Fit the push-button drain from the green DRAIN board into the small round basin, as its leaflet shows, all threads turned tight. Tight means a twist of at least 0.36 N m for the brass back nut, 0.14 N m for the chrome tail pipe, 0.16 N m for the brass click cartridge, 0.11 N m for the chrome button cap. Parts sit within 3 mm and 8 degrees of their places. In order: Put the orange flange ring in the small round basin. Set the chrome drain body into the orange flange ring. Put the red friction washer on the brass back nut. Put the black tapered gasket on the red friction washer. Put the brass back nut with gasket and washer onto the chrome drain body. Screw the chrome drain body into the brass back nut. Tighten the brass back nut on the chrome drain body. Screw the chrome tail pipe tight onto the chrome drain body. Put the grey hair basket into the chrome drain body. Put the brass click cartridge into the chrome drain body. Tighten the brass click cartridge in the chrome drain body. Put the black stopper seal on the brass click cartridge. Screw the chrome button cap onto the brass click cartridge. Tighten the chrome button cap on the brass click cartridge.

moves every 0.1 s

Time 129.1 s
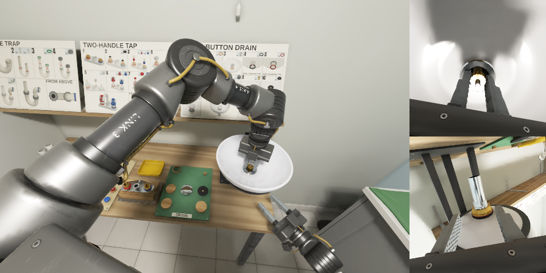C539 R560643328449500586414500449056e614634208 L546622350500600499581500441024e490525334 E521540

L500500501500558500500e500500500
L500500501500558500500e500500500
L500500500500558500500e499500500
L500500500500558500500e500501500
L500500500500558500500e500499499
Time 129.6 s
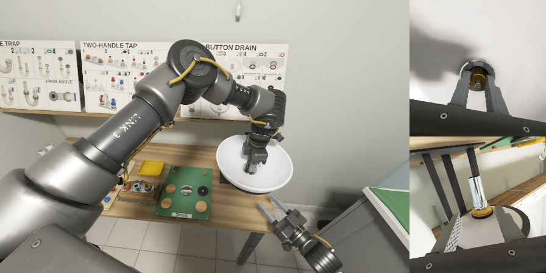C539 R559643327449500586414500449056e614634207 L546622350499600500490500400024e491525334 E521540

L500500500500558500500e500500500
L500500500500558500500e500500500
L500500500499558500500
L500500500499557500500e503493495
L500500500500554500510
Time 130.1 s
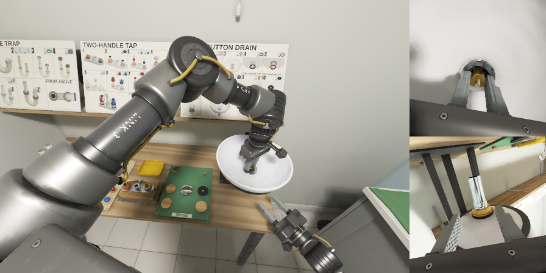C539 R560643327449500586414500449056e614634207 L546622350500600500414500448024e491523333 E521540

L500500500500535500509
L500500499500511500500
L500500500500480500500
L500500500500456500500
L499500500500444500500
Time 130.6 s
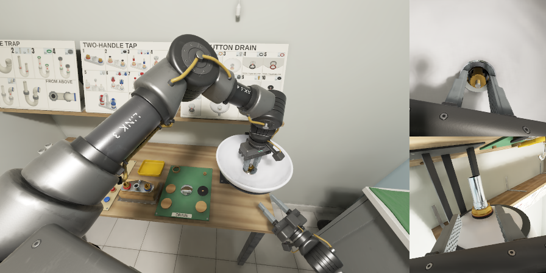C539 R559643328449500586414500449056e614634208 L546622350500600500409500458033e491524333 E521540

L500500500500442500500
L500500500500442500500
L500500500500443500500
L500500500500442500500
L499500500500443500500
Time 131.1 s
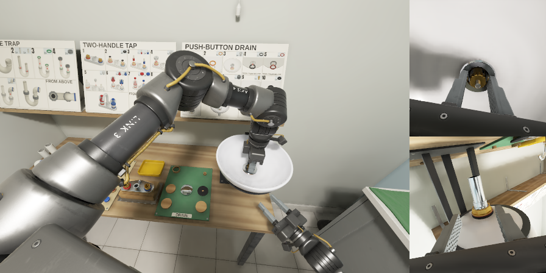C539 R559643327449500586414500449056e614634208 L546622350500600500490500401033e489531337 E521540

L500500500500443500500e498509504
L500500500500442500500e499505502
L500500499500442500500e501501500
L500500499500442500500e502499499
L500500500500442500500e501501500
